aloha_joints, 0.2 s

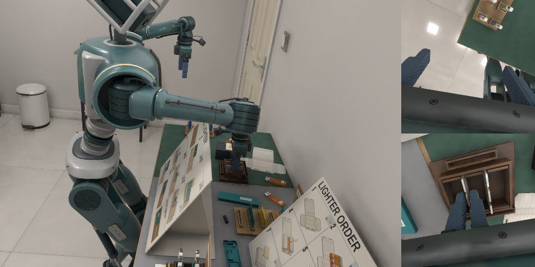R joints 90 21 -113 92 -91 67 -97, 457 -69 47, 0 0 -100, 21 98 0, 8. L joints 108 89 -83 128 -74 109 -139, 298 366 281, 0 0 -100, 0 -100 0, 110. Torso joints 404. Base. Camera 49 -1046 708, 23 86 -46, 97 -20 11
[1.879, 1.552, -1.455, 2.229, -1.296, 1.898, -2.418, 1.00, 1.576, 0.368, -1.969, 1.603, -1.583, 1.176, -1.689, 0.08, 0.404, 0.000, 0.000, 0.000]

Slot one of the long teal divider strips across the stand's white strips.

[1.879, 1.552, -1.455, 2.229, -1.296, 1.898, -2.418, 1.00, 1.609, 0.387, -1.950, 1.629, -1.559, 1.206, -1.657, 0.08, 0.404, 0.000, 0.000, 0.000]
